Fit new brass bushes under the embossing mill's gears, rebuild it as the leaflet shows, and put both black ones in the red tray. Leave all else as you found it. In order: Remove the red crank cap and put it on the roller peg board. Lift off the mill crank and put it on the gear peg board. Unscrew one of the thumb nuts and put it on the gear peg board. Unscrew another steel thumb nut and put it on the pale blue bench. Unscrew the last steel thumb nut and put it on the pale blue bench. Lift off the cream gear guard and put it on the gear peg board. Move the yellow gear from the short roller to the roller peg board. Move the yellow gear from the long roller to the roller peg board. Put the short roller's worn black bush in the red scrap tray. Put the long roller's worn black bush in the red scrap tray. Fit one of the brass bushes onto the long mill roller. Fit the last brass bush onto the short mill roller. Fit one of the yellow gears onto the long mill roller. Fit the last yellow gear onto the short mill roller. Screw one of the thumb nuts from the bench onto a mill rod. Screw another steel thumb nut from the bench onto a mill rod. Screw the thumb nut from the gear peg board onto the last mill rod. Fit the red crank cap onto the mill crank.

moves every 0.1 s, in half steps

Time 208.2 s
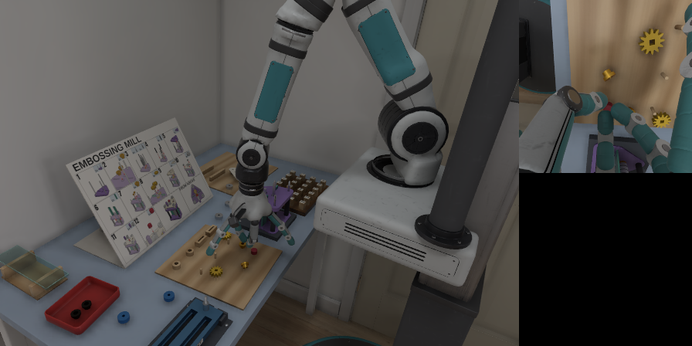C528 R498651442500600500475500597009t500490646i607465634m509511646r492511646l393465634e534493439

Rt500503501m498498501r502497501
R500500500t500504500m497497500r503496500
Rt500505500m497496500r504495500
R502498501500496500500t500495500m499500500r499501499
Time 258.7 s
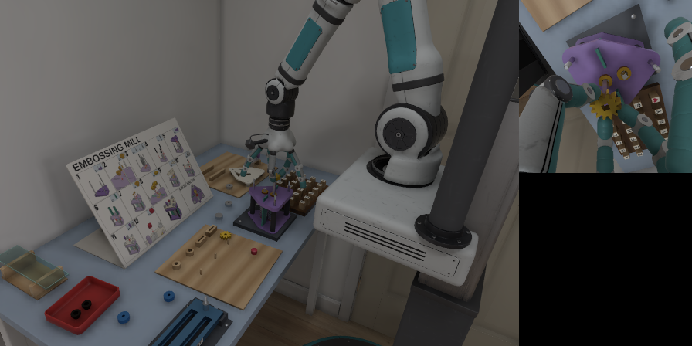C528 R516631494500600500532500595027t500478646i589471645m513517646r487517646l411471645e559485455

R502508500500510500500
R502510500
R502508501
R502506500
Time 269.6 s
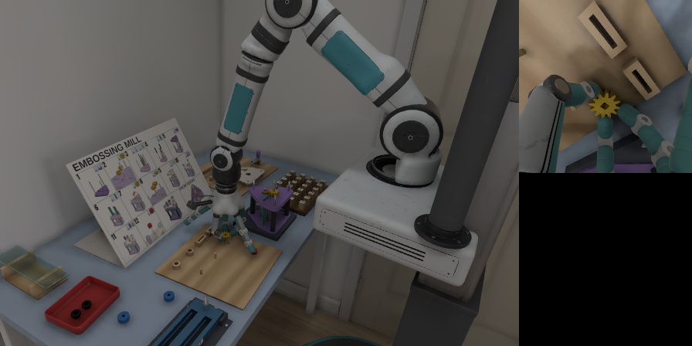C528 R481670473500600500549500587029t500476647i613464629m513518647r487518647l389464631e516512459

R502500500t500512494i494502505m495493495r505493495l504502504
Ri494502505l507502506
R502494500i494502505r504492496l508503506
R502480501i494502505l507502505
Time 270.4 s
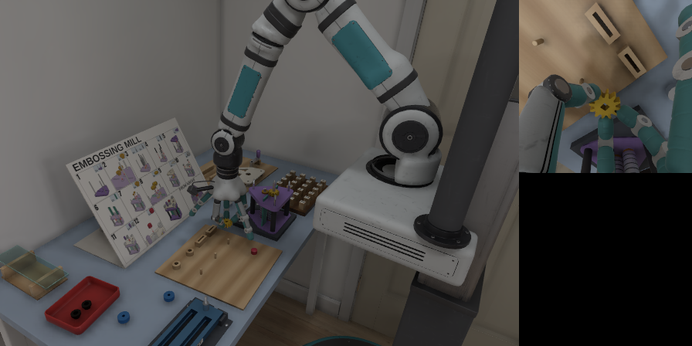C528 R482656473499600500550500587027t500478646i599468640m512517645r488517646l402468641e525502457

R531400525i495501503m498493497l504501502
R542410537
R550426545
R561442555l503501501
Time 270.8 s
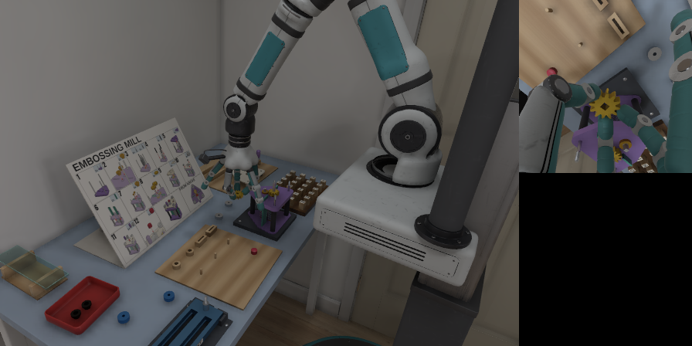C528 R490637481499600500550500586027t500478646i594469643m513517645r488517646l406469643e543490454

R569456561
R574470564i499501500r503492497l503501502
R571482561500502500500
R552492545i499501501m498494498l502501501
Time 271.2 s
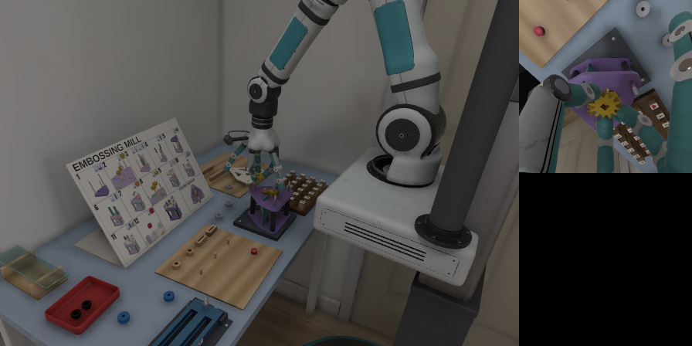C528 R505629494499600500551501586027t500478646i593470643m513517645r488517646l409470645e555486456

R532498527i497501501l501500500
R513500511
R505500503i499500500m497493497
Ri499500501l501501500
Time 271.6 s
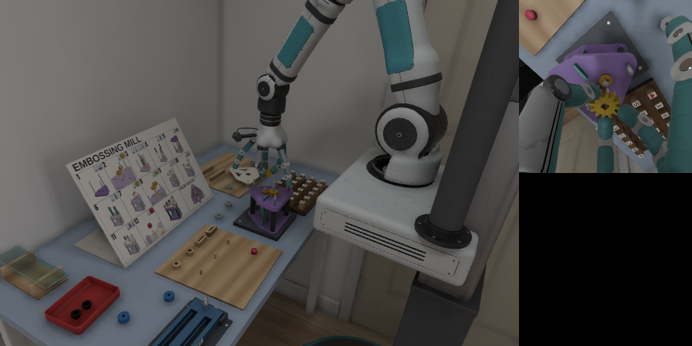C528 R509629497499600500551501586027t500478646i590471645m513517646r488517646l410470645e556486457

hold
R502500500
R502504500
R502508500i500500499m498493497r502492496
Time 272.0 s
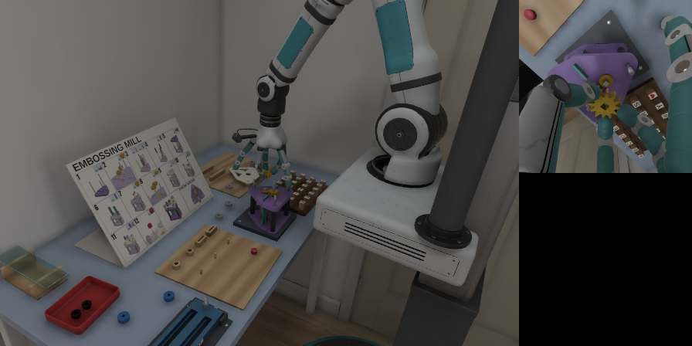C528 R509630497499600500551500586027t500478646i590471645m513517646r488517646l412471645e556486457

R502510501
R502510501
R502510501i499500500
R502510500
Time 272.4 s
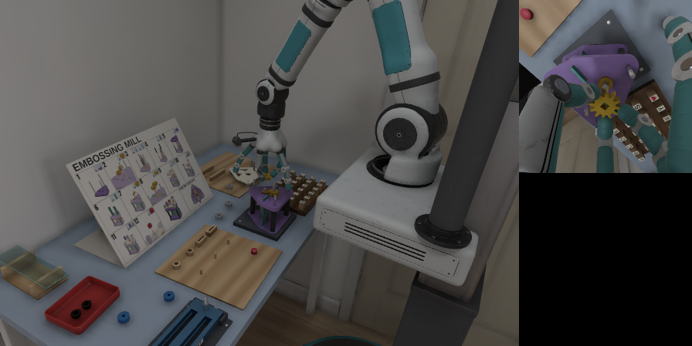C528 R509633497499600500551500586027t500478646i589471645m513517646r487517646l412471645e554487459

R502508500
R502508500
R502510501
R502510501
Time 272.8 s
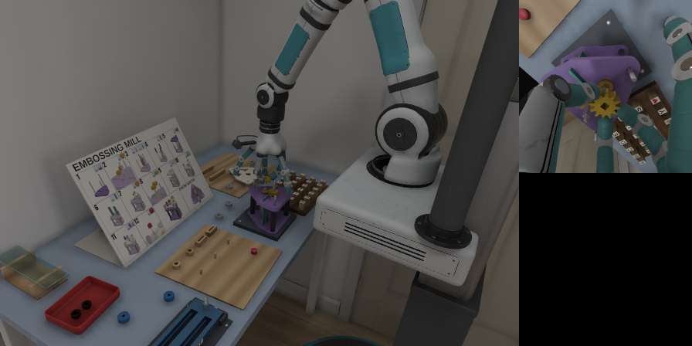C528 R509635498499600500551500586027t500478646i589471645m513517646r487517646l412471645e553488460

R502510500
R502510500
R502508500
R502508501
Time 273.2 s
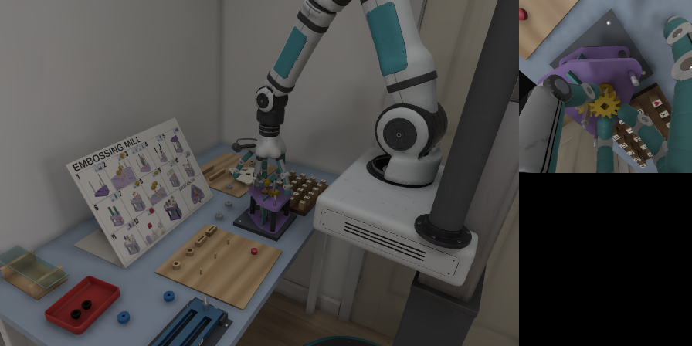C528 R509637497499600500551500586027t500478646i589471645m513517646r487517646l412471645e551489461

R502510501
R502510500
R502510500
R502508500
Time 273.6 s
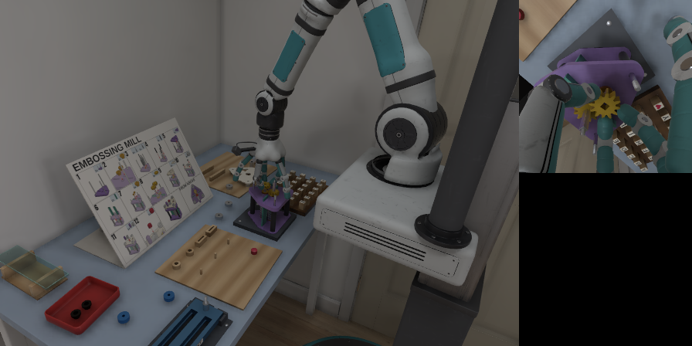C528 R509640498499600500551500586027t500478646i589471645m513517646r487517646l412471645e549490463

R502506500
R504506499
R504506501
R502504501500496500500
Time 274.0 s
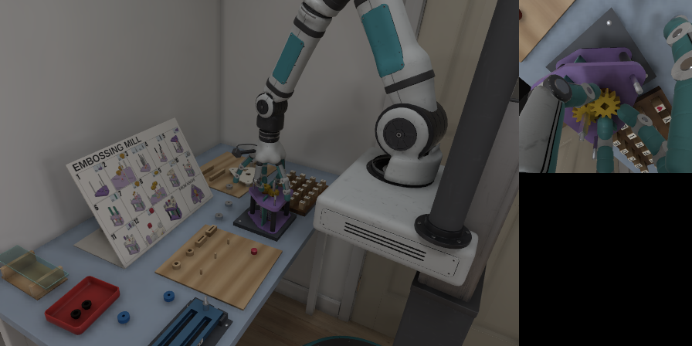C528 R509642498499600500551500586027t500478646i589471645m513517646r487517646l412471645e548491464

R502502500500484500500
R502502500500472500500
R502504500500466500500
R502504500500468500500
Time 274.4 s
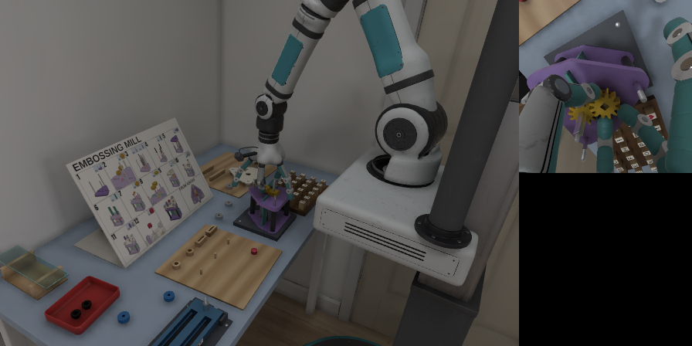C528 R509643498500600500532500595027t500478646i589471645m513517646r487517646l412472645e547491465

R502506500500478500500
R502506500500488500500
hold
R504502499
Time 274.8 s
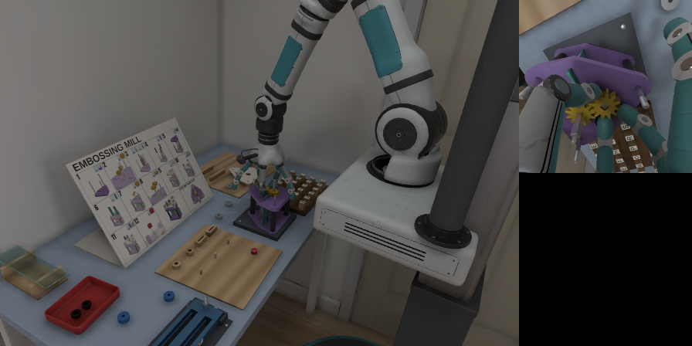C528 R509643498500600500524500597027t500478646i589471645m513517646r487517646l412472645e547492465

hold
hold
hold
Ri501500500m498494498r502493498
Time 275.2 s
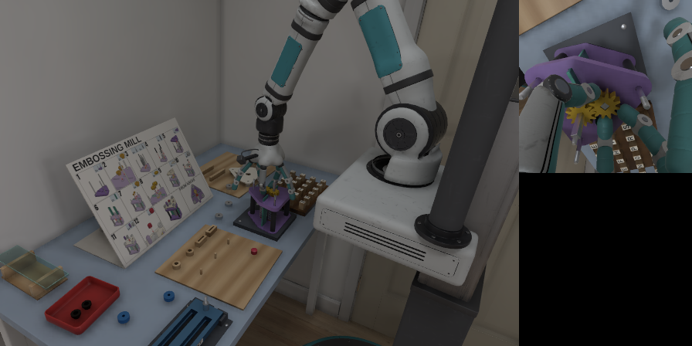C528 R509644498500600500524500597027t500478646i589471645m513517646r487517646l412472645e547492465

Rt500505498i501500500m499497499r501497499
Rt500499500i499500500m500500499r500500499
Ri499500500m500500499r500500499
Rt500499500m501500500
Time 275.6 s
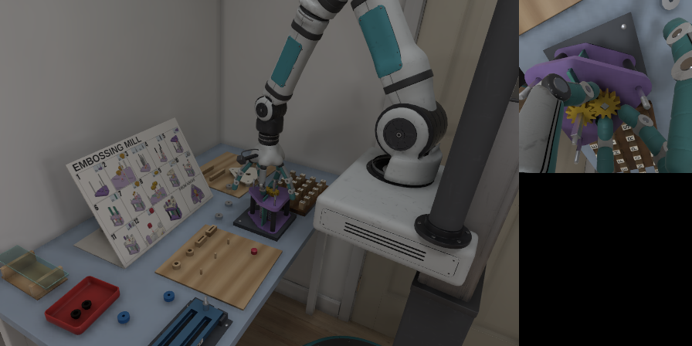C528 R509644498500600500524500597030t500476646i588471645m513518646r487518646l412472645e547492465

Rm501501500r499501500
Rt500498500i503499499m502502500r498502500l497499499
Rt500497500m503503500r497504500
Rm502502500r498503500
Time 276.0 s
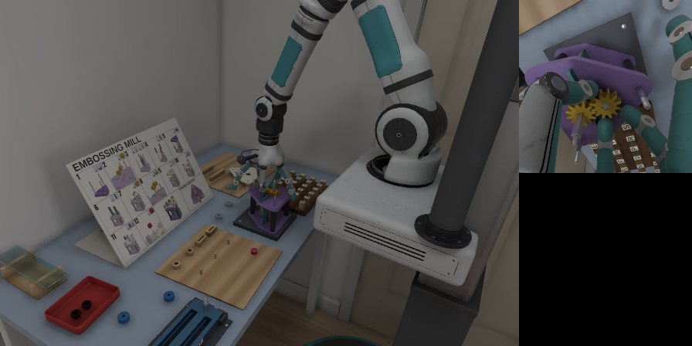C528 R509644498500600500524500597036t500473646i591470644m516520646r485521646l409471644e547492465

Ri509497495m501502501l491497495
Ri515495491l487496492
R502488500i516495490l485495490
R502474501i512496491m500501500r500501501l488496491
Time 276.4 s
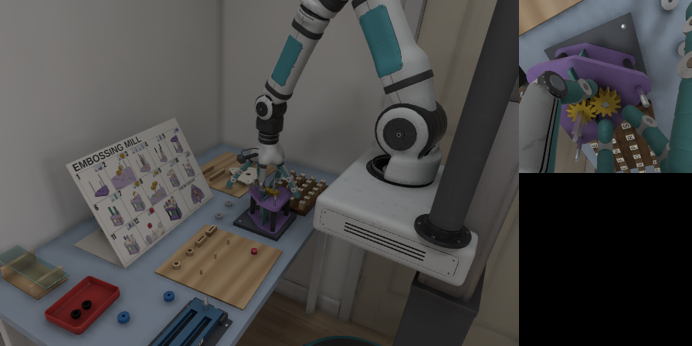C528 R509642498500600500524500597038t500473646i607465635m516522647r484522646l395466636e547492465

R500460510500494500500i508498494l491497493
R496450526500486500500t500499500i504499496l494498495
R487458555500474500500t500496500m502504500r498503500
R481474587500462500500t500492500m505506500r495506500l498499498
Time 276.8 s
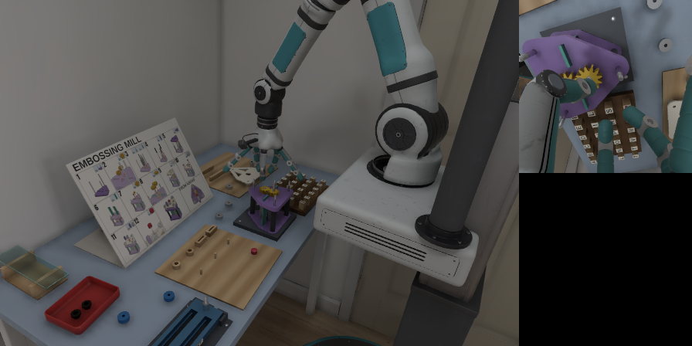C528 R507633506500600500509500600043t500470646i612464630m517524647r483524647l388464630e552489463

R476490609500452500500t500490500m506508500r494508500
R472498618500444500500t500489500m507509500r493509500
R472506620500438500500t500489500m507510500r493510500
R474510620500434500500t500489500m507510500r493510500
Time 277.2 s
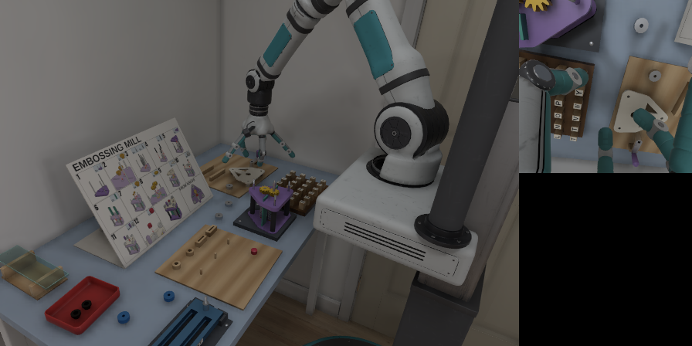C528 R501634532500600499466501594070t500456647i612464629m525535647r475535647l387463629e547497476

R474518618502434500500t500489500m507510500r493510500
R473526614502436501500t500489500m507509500r493509500
R476538603500442502500t500489500m507509500r493509500
R480550592502448501500t500489500m507510500r493510500
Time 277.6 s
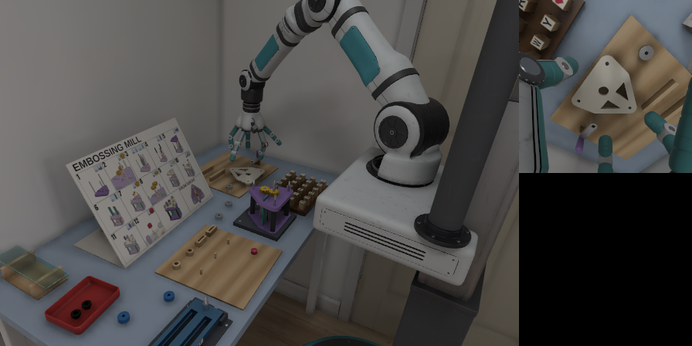C528 R496639554500600498431501572094t500444647i612464629m532544647r468544647l387463629e541512491

R484562570502456501500t500489500m507510500r493510500
R489568548502464501500t500490500m506509500r494509500
R494560526502474501500
R499544511502484500500
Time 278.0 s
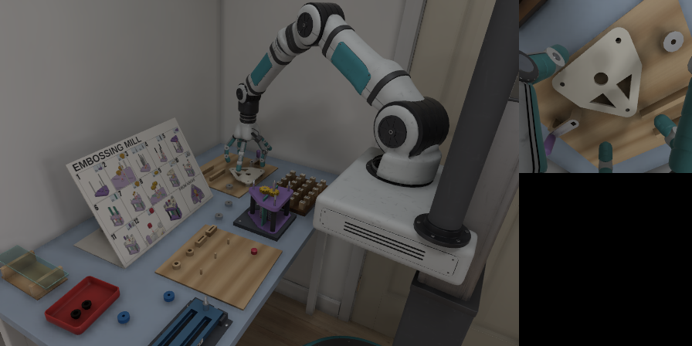C528 R493653566500600499414501550120t500432647i612464629m540555647r460555647l387463629e537527500

R500522500
R500506498502498501500
hold
hold
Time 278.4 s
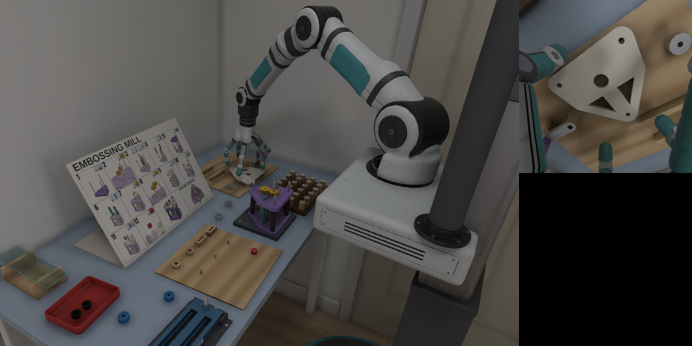C528 R493657566500600500412500547122t500431647i612464629m540556647r460556647l387463629e537529501

hold
hold
R501498498
R501498496
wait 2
R502510500
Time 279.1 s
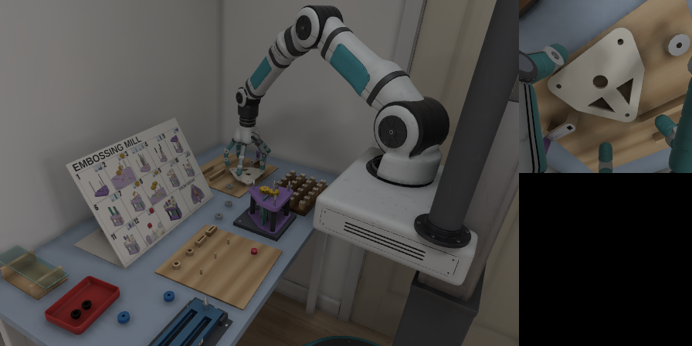C528 R493657566500600500412500547122t500431647i612464629m540556647r460556647l387463629e537528501

R502524500
R500538500
R500544500t500504500m499499500
R501538498t500508500m498496500r502497500
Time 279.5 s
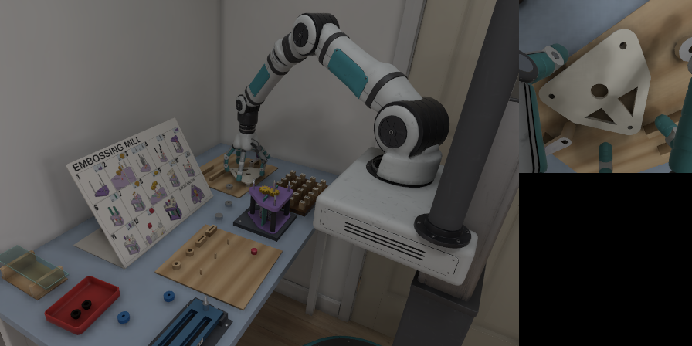C528 R493664566500600500412500547121t500432647i612464629m540556647r460556647l387463629e535534503

R501522498t500506500
R502508500m497496500
R502502500m497496500r502497500
Rm497496500r502497500
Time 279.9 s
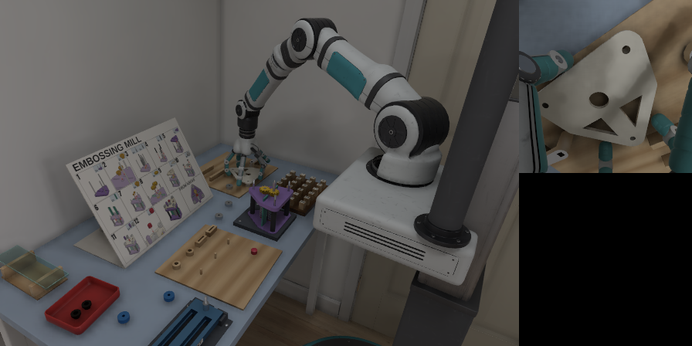C528 R493668566500600500412500547112t500437647i612464629m538552647r461553647l387463629e535536504

Rt500501500m497496500r502497500
Rt500502500m497496500r502497500
Rt500503500m497496500r502497500
Rt500498500m499500500r502497500
Rr503496500
hold
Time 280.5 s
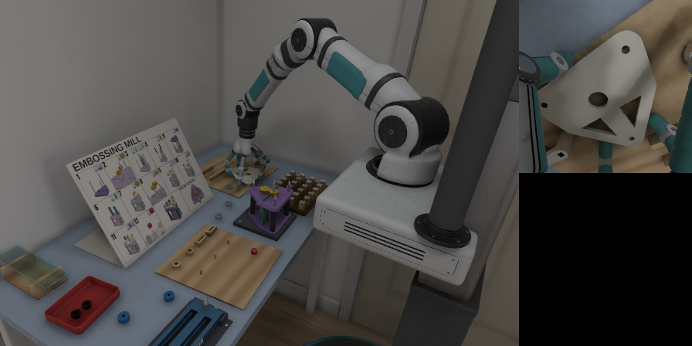C528 R493668566500600500412500547105t500437647i612464629m534548647r465548647l387463629e535536504

Rt500503500m499498500r501499500
Rt500508500i498501502m496495500r503497500l503501503
Rt500513499i494502505m494491499r505493499l506502505
R501496498t500514499m493490499r507491499l506502505
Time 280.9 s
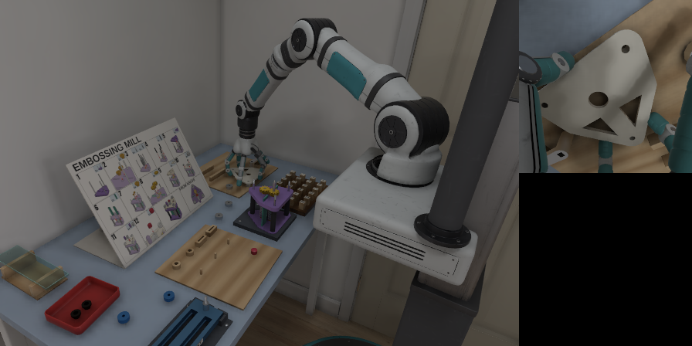C528 R493668566500600500412500547102t500439647i609465632m534547647r466547647l391465633e535536504

R501484498t500514498i494502505m492489498r508489498l506502505
R501468498i494502505m491489498l506502505
R503444495t500513499i494502504l506502505
R503422489i494502504l506502504
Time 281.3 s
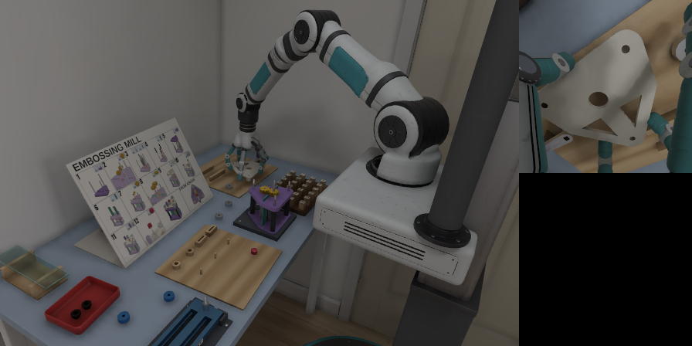C528 R493661566500600500412500547101t500439646i603467637m534546647r466546647l397466638e536531502

R507412478i494502504l506502504
R510414465i493502504m491490499r509491499l505502503
R515422451t500514499i493502504l505502503
R520428439i493502504l505502503
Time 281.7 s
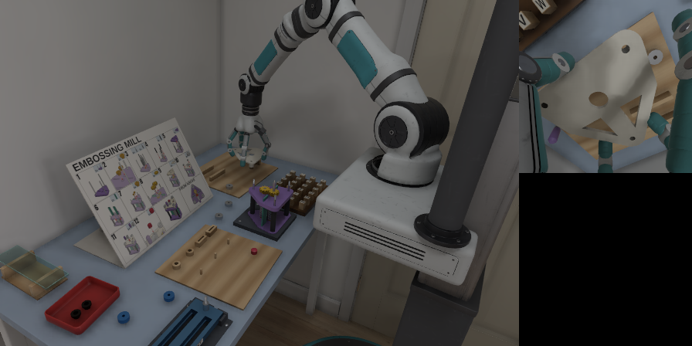C528 R495641557500600500412500547101t500439646i594469642m534547647r466547647l404469642e540515494

R522436424
R526444413i496501502l503501502
R529454402
R534462395498498499500
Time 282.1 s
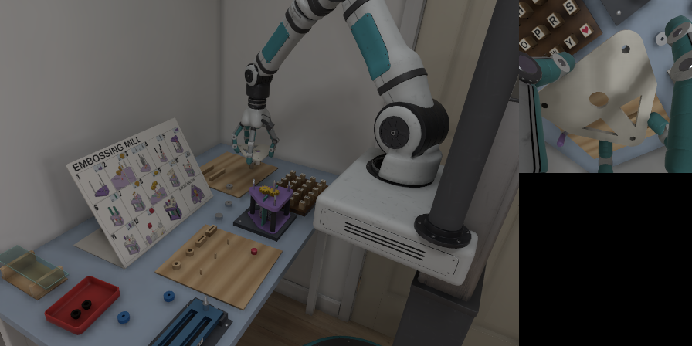C528 R501630537500600501412500547101t500439646i590471645m534547647r466547647l408470644e546500480

R534470390
R534478388m490490498l499500499
R534484388
R534490390
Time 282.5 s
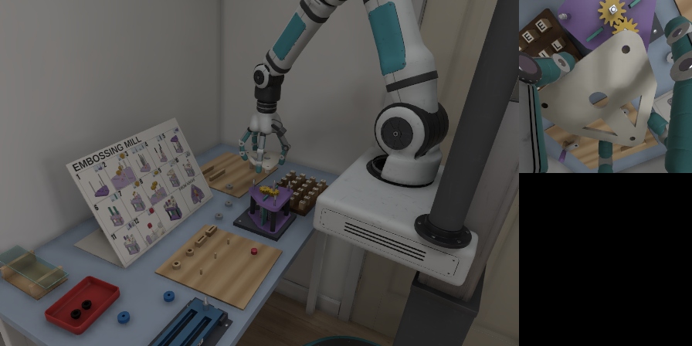C528 R508626513500600500412500547101t500439646i589471645m533547647r466547647l407470644e554489464

R532496397l502500501
R527500411
R518508440
R511514468
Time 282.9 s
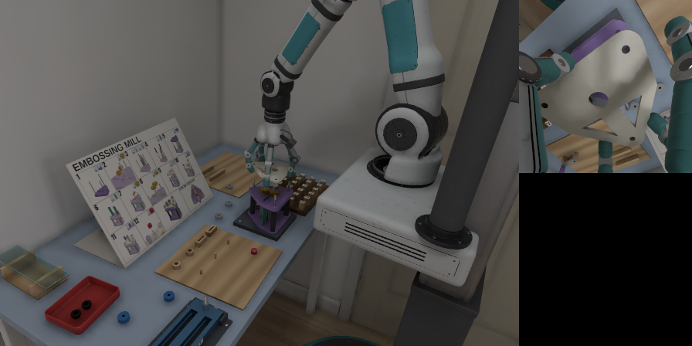C528 R513627496500600500412500547101t500439646i589471645m533547647r466547647l409470645e559484454

R506510490
hold
Rm490491499r510491499
hold
R502498500
